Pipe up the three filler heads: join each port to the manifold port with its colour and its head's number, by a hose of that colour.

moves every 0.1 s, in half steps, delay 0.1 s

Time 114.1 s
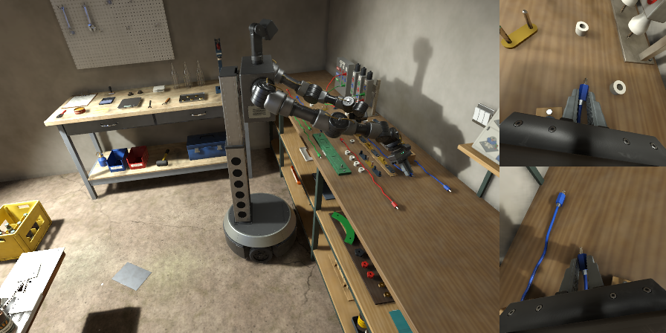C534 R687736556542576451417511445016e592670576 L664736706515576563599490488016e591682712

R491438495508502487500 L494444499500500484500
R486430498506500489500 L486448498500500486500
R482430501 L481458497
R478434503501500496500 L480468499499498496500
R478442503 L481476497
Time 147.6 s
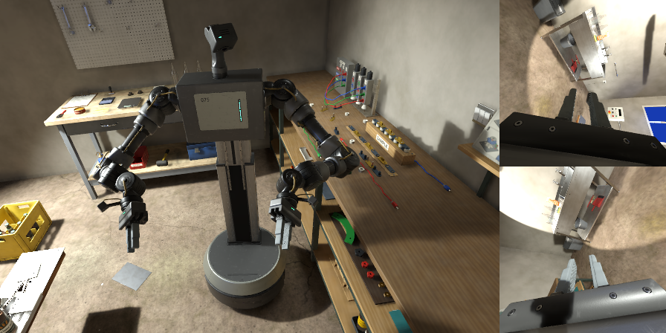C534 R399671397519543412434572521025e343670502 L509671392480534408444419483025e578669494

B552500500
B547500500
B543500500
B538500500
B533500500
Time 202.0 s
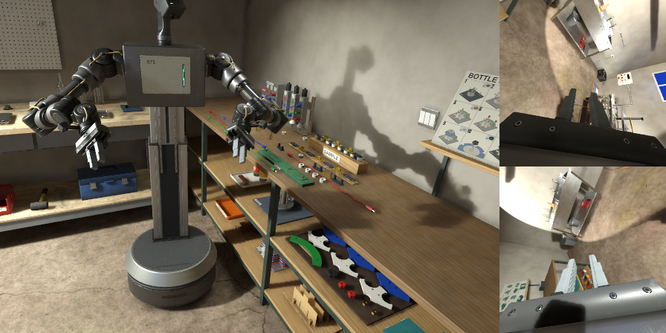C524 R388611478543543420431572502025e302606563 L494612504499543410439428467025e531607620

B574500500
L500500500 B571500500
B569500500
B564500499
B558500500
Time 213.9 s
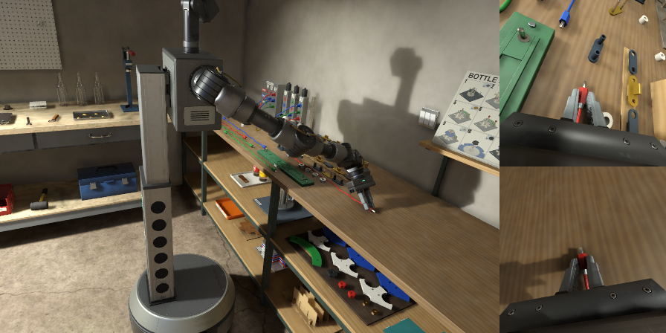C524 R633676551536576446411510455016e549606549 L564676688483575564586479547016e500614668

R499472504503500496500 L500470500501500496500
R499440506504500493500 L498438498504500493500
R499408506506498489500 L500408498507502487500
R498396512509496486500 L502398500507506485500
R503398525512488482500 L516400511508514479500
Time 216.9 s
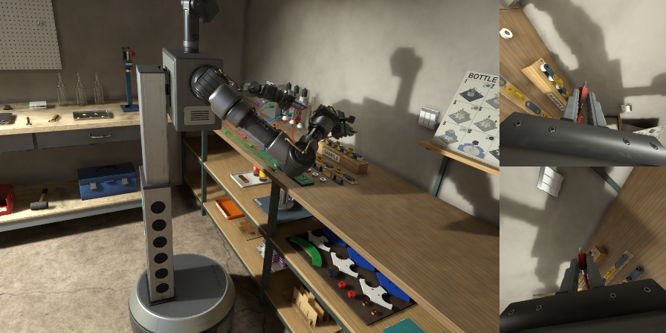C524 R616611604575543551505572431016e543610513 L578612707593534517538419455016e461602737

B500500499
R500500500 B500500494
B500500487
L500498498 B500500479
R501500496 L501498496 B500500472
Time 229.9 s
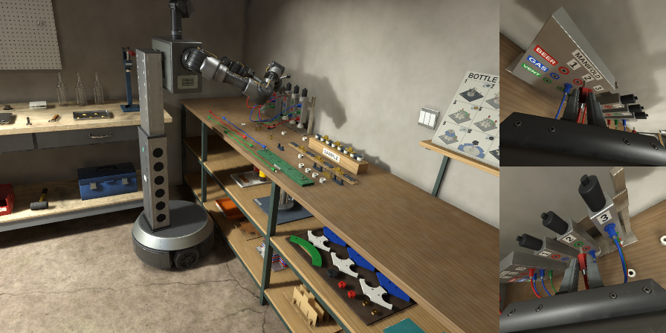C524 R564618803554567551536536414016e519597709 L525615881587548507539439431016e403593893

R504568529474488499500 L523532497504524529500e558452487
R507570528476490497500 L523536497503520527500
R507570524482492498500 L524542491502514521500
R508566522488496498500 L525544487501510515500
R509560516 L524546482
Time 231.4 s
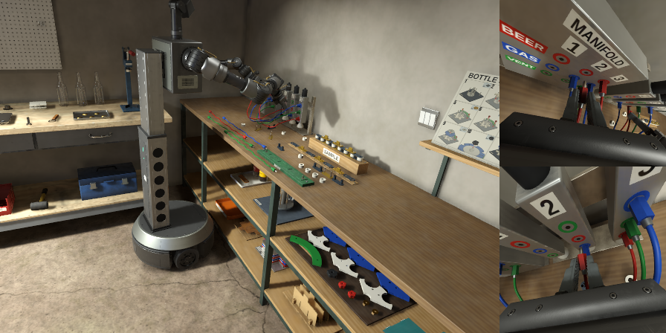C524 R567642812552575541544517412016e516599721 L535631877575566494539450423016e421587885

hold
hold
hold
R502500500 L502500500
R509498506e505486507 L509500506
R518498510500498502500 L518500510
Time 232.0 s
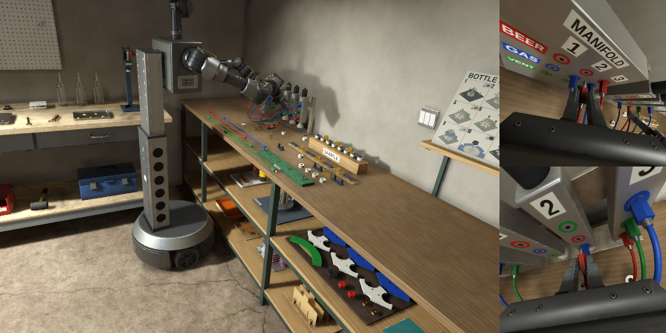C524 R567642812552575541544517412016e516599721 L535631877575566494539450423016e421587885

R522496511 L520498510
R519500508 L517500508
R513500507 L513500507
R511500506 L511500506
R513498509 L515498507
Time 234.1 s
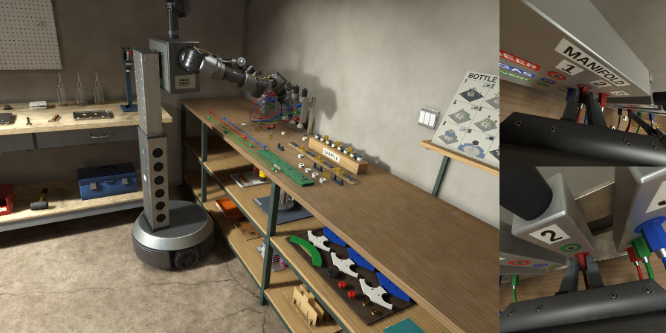C524 R575642816551576541545517412016e516593731 L542631881575566494538450422016e432583877

R534510513 L531510519503494496500
R519506508503502496500 L518506512500496498500
R505502503502502498500 L505502503500498498500
R496500499500502500500 L496498497500500500500
R494498499500500500500 L496498497
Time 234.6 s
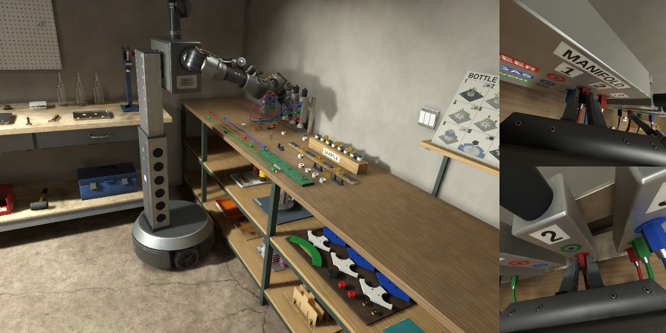C524 R575642816551576541545517412016e517594728 L542631881574567494539450423016e430584879

L496498497
hold
hold
hold
R495500497500500500510 L496498497500500500510
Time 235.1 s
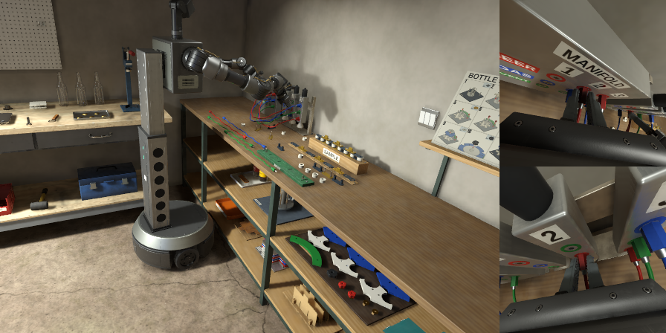C524 R575642816551576541545517412016e517594727 L542631881574567494539450422016e428584880

R495500497500500500509
hold
hold
R496496497 L494496499e494494507
R484484489 L478486500
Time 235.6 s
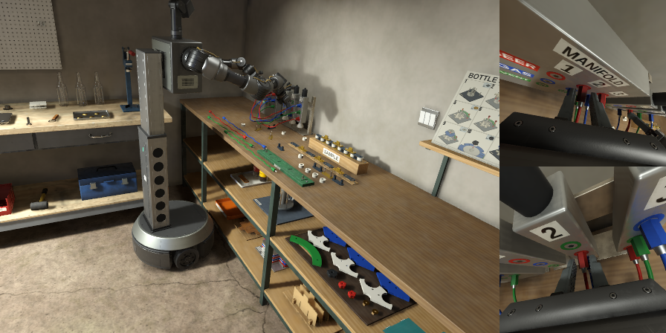C524 R574642815551576541545517412025e517595727 L541630881574567494539450422026e428584880

R466464477502500500500e510498469 L455470499
R456436467506502499500e513500454 L439450500501496494500
R456412465513504497500 L436436503500492488500
R466406469524506493500 L448440504500488482500
R477412475535510491500 L463452503499484475500
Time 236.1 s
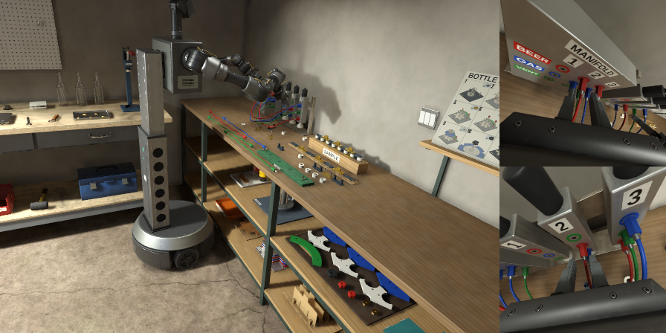C524 R567632810552574543544520412025e519595720 L532623881577564497539449423026e417584889

R489426475540514492500 L471466500497478473500
R495436473542514494500 L471470502495476474500
R501448465541516500500 L466474507492474478500
R504460460540516504500 L459480512491472482500e451522512
R511474455539516510500 L454486515489472485500
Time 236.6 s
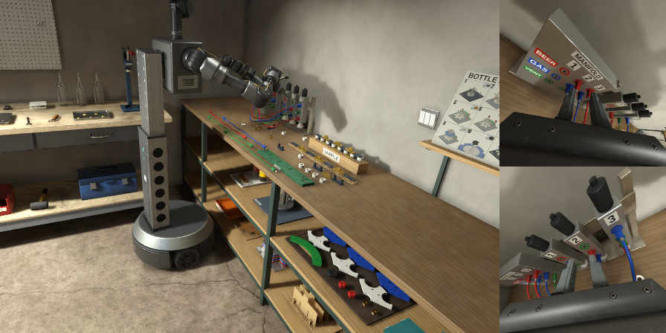C524 R564615804560556557537543418025e518601705 L524614882587549509541440432026e403591894

R516488452538516514500e484524429 L453492519486472489500
R518494451536516515500 L455496519483474492500
R517496457532514513500 L460496516485476493500
R510496471521510508500 L473498513491484496500
hold
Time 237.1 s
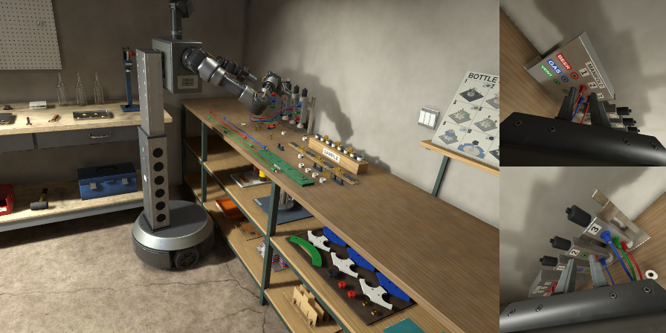C524 R567612794563545563521569430025e514607690 L513611886587543523549429449026e394595896

L498500502500498500500
hold
hold
hold
R500494498 L500494500
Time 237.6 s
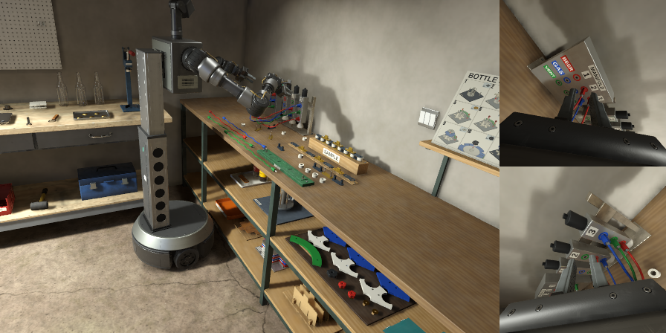C524 R568611792564543564519572433025e513608688 L512612886587543525550428451026e393596896

R500480500e500482498 L500482500e500480500
R500464500e498464498 L500464500e500462500
R500450500e498450498 L500450500e500448500
R498452500e498452498 L498452500e500450500
R498462500e498462498 L498462500e500462500
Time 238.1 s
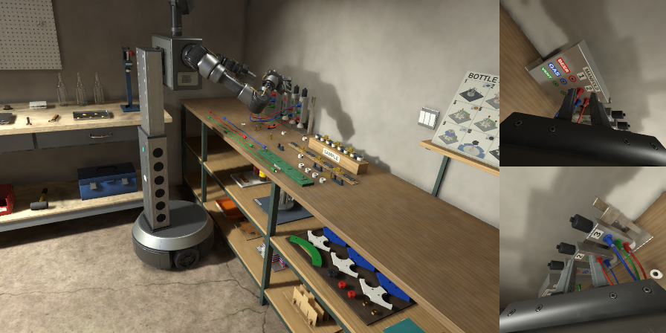C524 R568606792564543564519572433025e513602688 L512606886587543525550428451026e393590896

R500480500 L500480500e500480500
hold
hold
hold
hold
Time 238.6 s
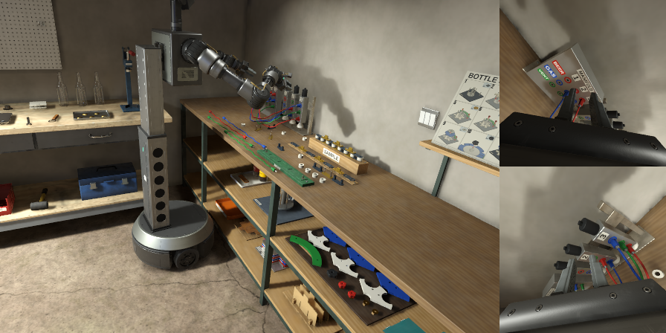C524 R568601792564543564519572433025e513598688 L512601887587543525550428451026e393585896

hold
B497500497
B487500487
B472501472
L495494493 B457502456
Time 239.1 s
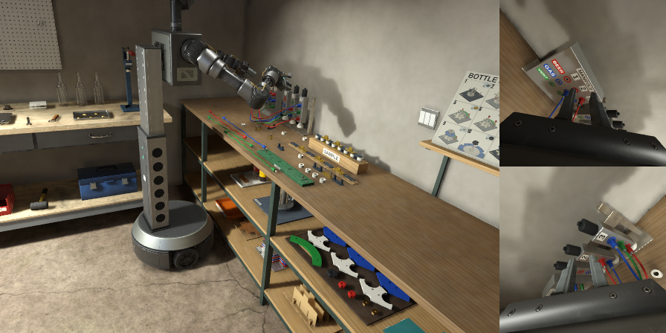C524 R567601790565543563518572432025e511598686 L512602885587543524549428451026e393585895

R489490483502500498500 L491488486 B446503445
L487488483 B440503440
B437503438
L498500502 B438503439
R504504509 B443503443
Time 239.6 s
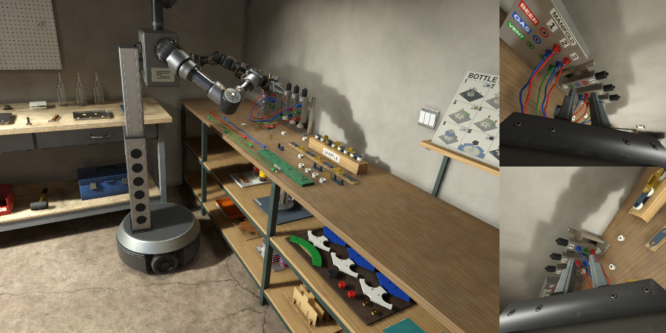C524 R547600741575542550505572431025e473598651 L511600845590543508539428442026e397585879

B453502452
R504502501 B467501466
R505502503 L504502503 B481501481
R507504507
R510506512 L508508512
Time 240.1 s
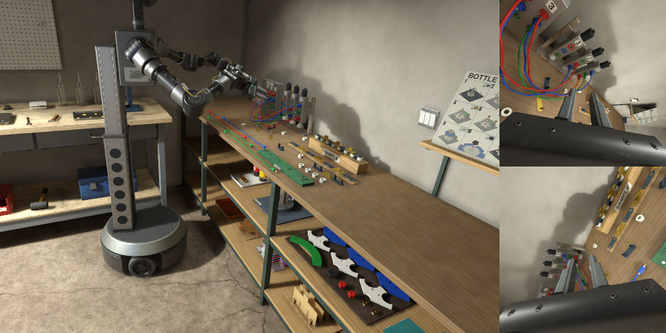C524 R524600707582542538495572431025e438598629 L504600815590542494530428437026e397585866

hold
hold
hold
hold
hold
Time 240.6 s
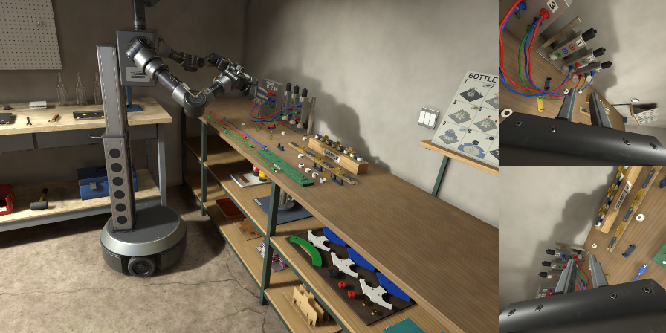C524 R526601709582543538495572431025e438598630 L505601817590543494530428437026e397585867

hold
hold
hold
hold
R506516479497506504500 L493516486500492500500
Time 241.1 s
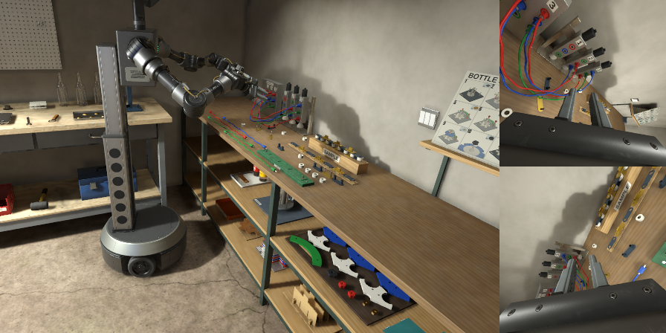C524 R526601709582543538495572431025e438598630 L506601817590543494530428437026e397585867

R517538457494514507500 L489538475502484502504
R528564432491524513500 L484566460501474504500
R533578417491530514500 L483576454501468504506e520548451
R535584407489532516500 L476586446501466506500e529540447
R534584405489534516500 L474584448501464506500e541518447
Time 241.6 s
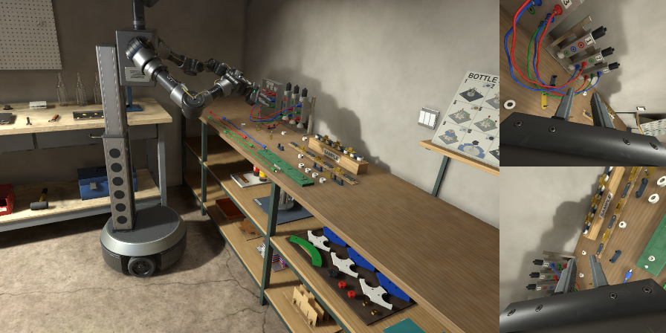C524 R530611699583550525481568429025e437599629 L503611811589545507540429442032e399592860

R532582404489534516500 L472584447502464509500
R529584406489534516500 L470586447502464511504
R523584407487532516500e500502502 L466586444501464516500
R517584407487532516500e501500504 L461584441500466520500
R510576412489532514500e503500505 L457580442499466524500
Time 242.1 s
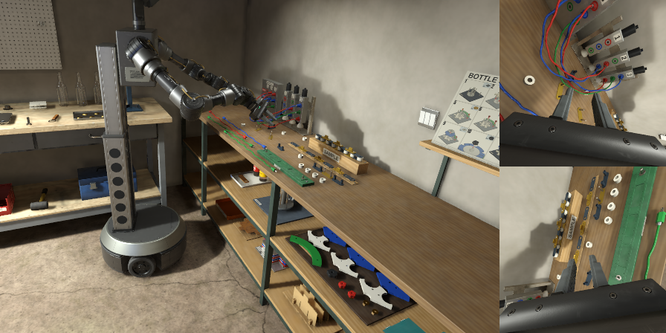C524 R537630677579561499454557432025e436601629 L496631799580551532560434455036e409597846

R505574417489530514500 L454576446499468526500
R501566427489526512500 L453572448498470530500
R497562432491524513500 L455566452498474532500
R494556438492522511500 L455560452497476534500
R490556439492522511500 L452556454495476534500
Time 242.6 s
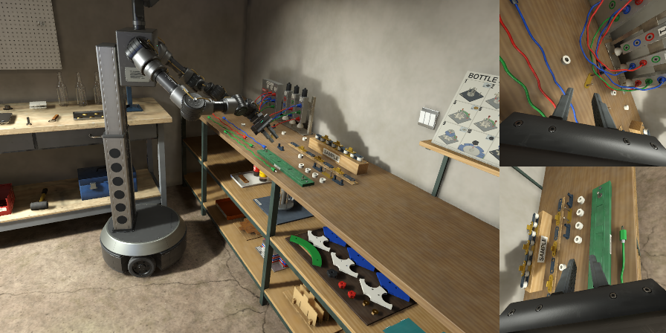C524 R538647658569568476434546440025e436601630 L486648786556567548582449474036e410612823

R488552440492522511500 L452554454495476534500
R487552444494522509500 L452552456495478534500
R487552444494522509500 L452552454495478536500
R489552445492520509500 L452550454495478534500
R490542451492516509500 L459542461496480530500
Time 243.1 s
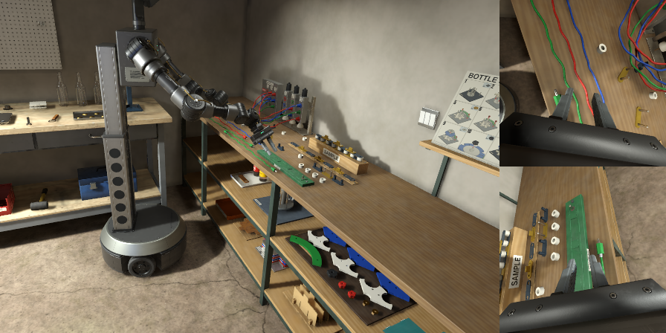C524 R536660644558572461421537451025e436603633 L475661775526580553596474492036e407619803

R491532462494514507500 L468534469498484522500
R494518480e508494510 L481518482497492514500
R497508493
hold
hold
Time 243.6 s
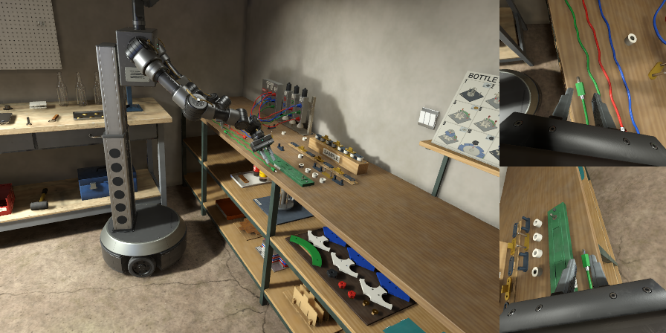C524 R534667636550573453415531457025e438603636 L469668769507584553599490503036e406620791

hold
hold
R511520496494500511500 L502520513500498510500
R518540491490500518500 L503540523500498518500
R519550496490500518500 L503552523500498518500
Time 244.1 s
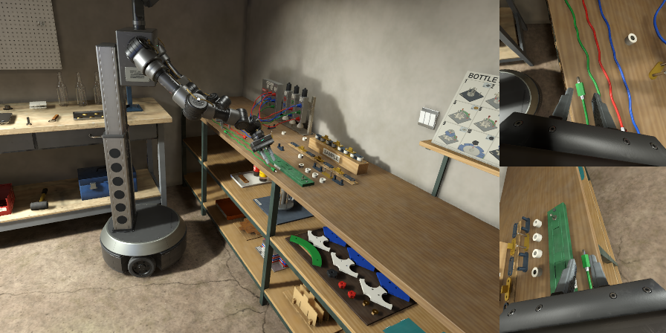C524 R534668636549573453415530457025e439602638 L469669769506584553600491503036e407619791

R514546501 L503548515500500510500
R505528503 L499528506
R500510500 L496510499
R498502498500500500500
hold
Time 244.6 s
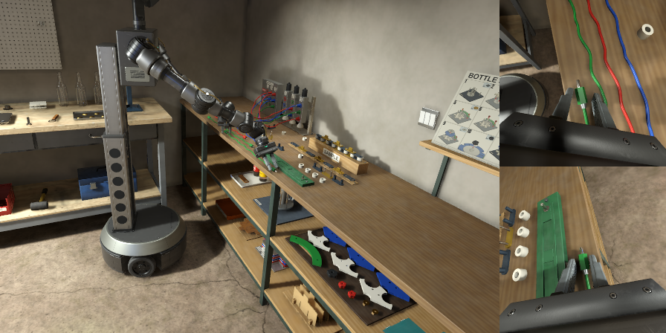C524 R538676635543575450413521456025e446599653 L469677773498585553600500504036e407618787

hold
R502502500500500500475
hold
hold
hold
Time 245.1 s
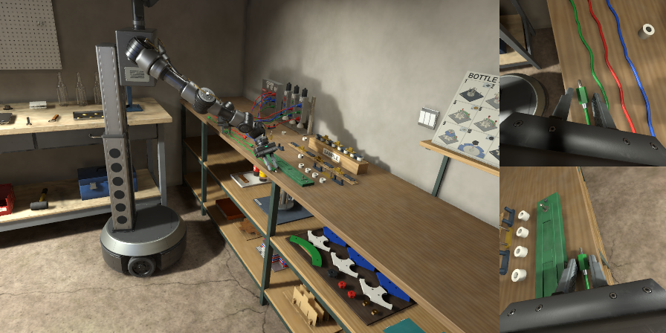C524 R537676635543575449413520456017e446599654 L469677773498585553600500504036e407619787

L502500500500500500464
hold
hold
L500504502
hold
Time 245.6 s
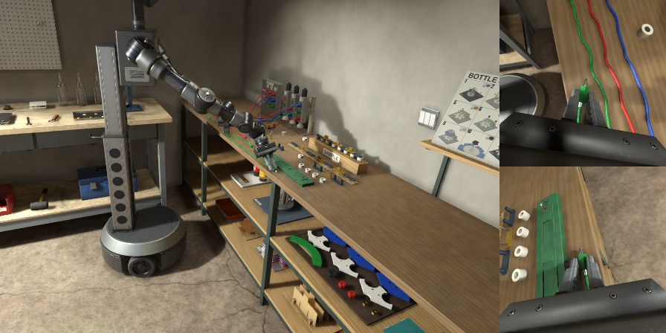C524 R537676635543575450413521456016e446599654 L469677772498585553600500504014e407618787

hold
R498470500502500498500 L500482502501500496500
R496438501506500493500 L502460500500500492500
R493406503506500489500 L507436504500502488500
R492396511507496485500 L513426509501506484500
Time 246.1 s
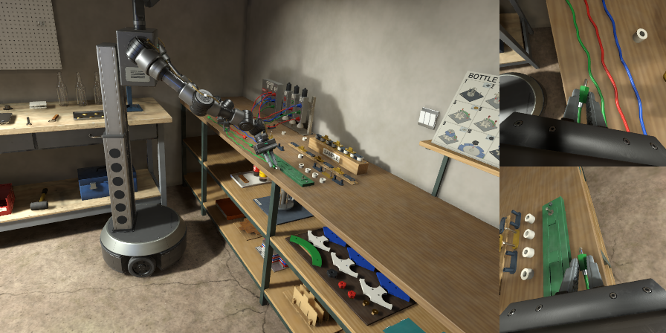C524 R537670636545575451413523456016e444600647 L470673772501585553600496504014e407619789

R496396530507488485500e475496434 L528422524503512476500
R500404551509482486500e481496451 L545424540502518470500
R504420568509476486500 L559430553501522465500
R506432573509474487500 L566436556501524464500
R505444577507472487500 L568440559503526464500
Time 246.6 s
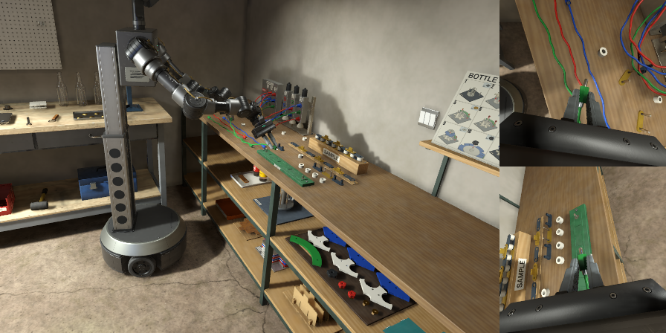C524 R537649645558572462422536448016e438600632 L478656780526581552596475491014e409618803

R504448578507472487500 L564442556503528466500
R498450581507470487500 L560442557501528465500
R493448584509468487500e494498489 L554440558501528465500
R486446589509468486500e493498486 L547436559500530467500
R479446594509466486500e493498486 L541434559500532469500
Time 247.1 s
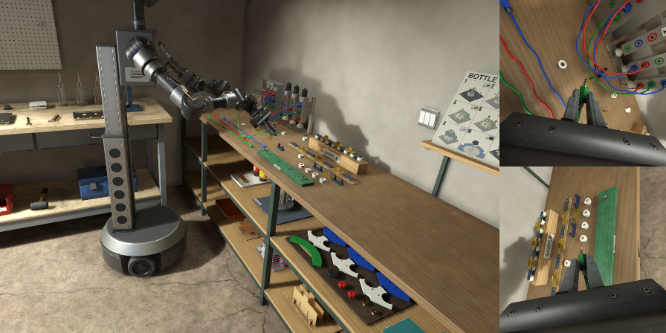C524 R537636664572567482441546434016e436601630 L493642793558569544582450471014e409612824

R472444598509464486500e492504488 L533432558500534469500
R463440601509462486500e492504490 L525428556500534471500
R457438603509462484500e492504490 L516428554500534471500e456468595
R452436607511462484500e493502493 L510426553499536473500e449470592
R448438604509462484500e495502495 L506426552499536475500e446468587
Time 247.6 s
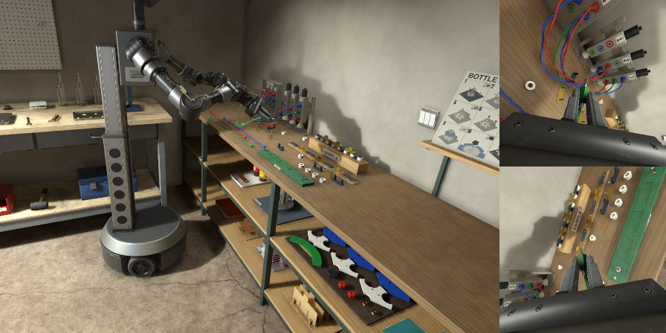C524 R529623687581557509468557425016e434601628 L499626806581552525557434452014e402605846

R449440600509462486500e498502500 L504428550499534477500
R459454579507470487500e500502502 L503444537498526481500
R472466558506480491500 L503460527499518485500
R486484530505488495500 L502478513500510492500
R496494509502496498500
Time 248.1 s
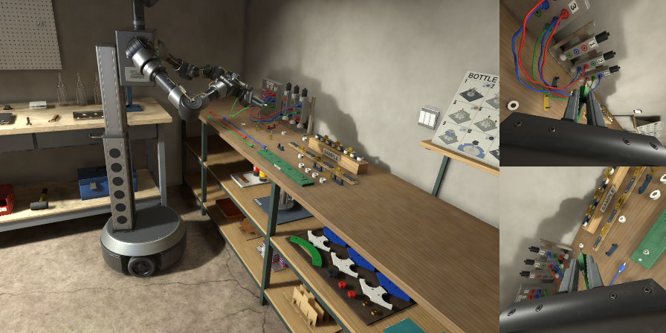C524 R519612706582548531492564423016e434602628 L500612815592539506535426442014e392599862

hold
hold
hold
hold
hold
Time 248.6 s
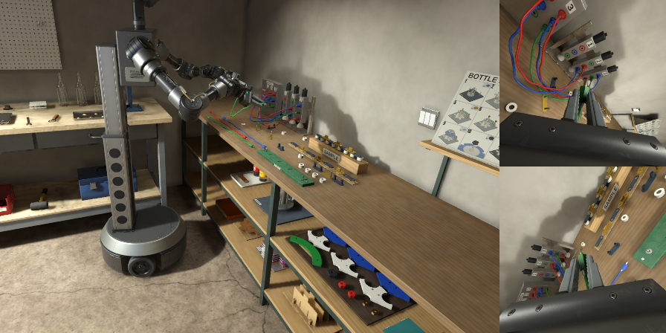C524 R519611707582547532493564424016e434602628 L500612815592538505534426442014e391598863

hold
L500500500
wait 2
B503500504
B510500515
B521501530
R505502507 L503506507 B533501543
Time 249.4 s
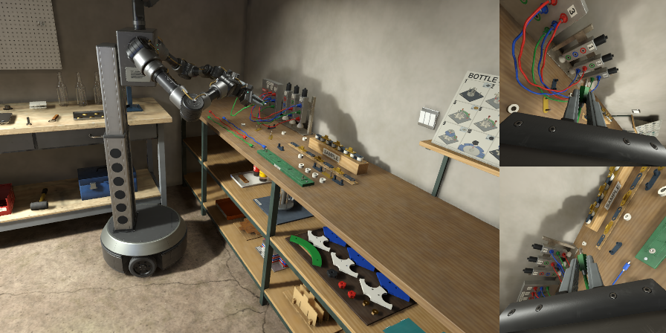C524 R521611710581547534495564424016e438602630 L499611819592538507535426443014e389598864

R508504512 L506508511 B542501551
B547502558
R504502503 B550502567
R496498501500498500500 L496498501 B550502568
B546502562
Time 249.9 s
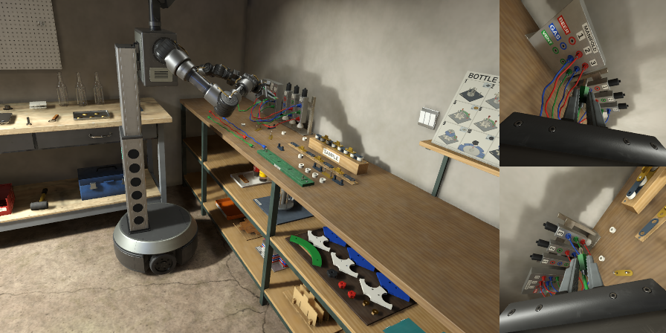C524 R542612757572547551511564424016e477602660 L497612858588538526547426452014e379598879

L496498501 B540501556
B531500544
R499496494 B520500528
L498492491 B509499512
R497492487 L498492489 B505499494
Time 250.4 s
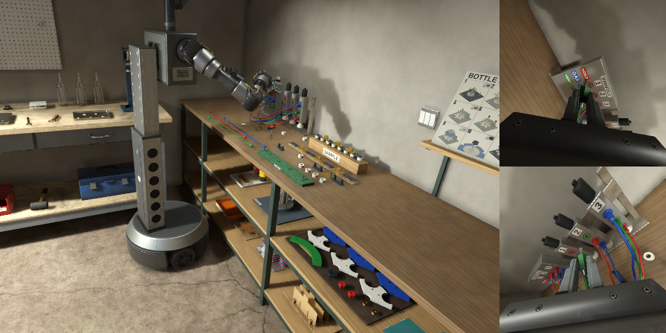C524 R552612799561548563525564427016e505602691 L490613891582539541554426461014e370598889

B508499475
R499500494500502500500 L503498495 B514499456
R508508500 B519498443
R510508500 L512506500 B520498438
B519498443
